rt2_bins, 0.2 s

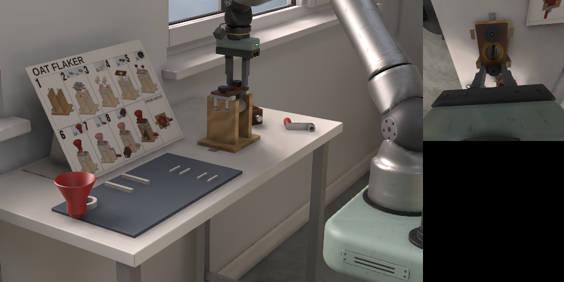R 605 -265 167, 0 -1 -100, 100 4 0, 35. Camera -352 1343 647, 51 -79 -33, -84 -55 1

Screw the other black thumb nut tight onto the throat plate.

0 127 128 128 128 128 218 174
